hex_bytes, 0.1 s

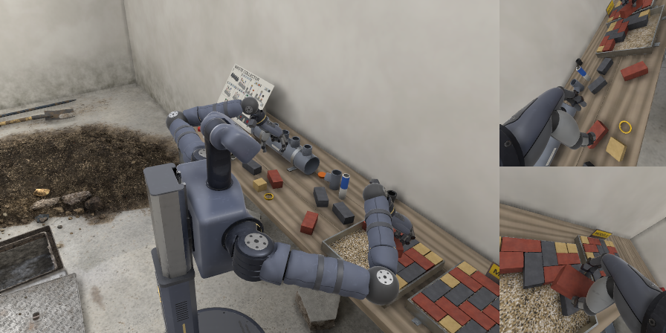R 511 934 939, 0 100 0, 99 0 -12, 42, tips 14 18 124, 24 75 125, 6 75 125, -10 43 56, -22 42 51. L 117 867 1393, 0 100 0, -100 0 7, 54, tips 15 -12 125, 24 -81 126, 6 -81 126, -10 -40 66, -21 -39 59. Base. Camera 1875, 1 56 83, 100 -2 0

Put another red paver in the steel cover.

7B67E47FF8007FF778B7280080080080080080080080080080080080080080080080080080080080080071A800800800800800800800800800800800800800800800800800800
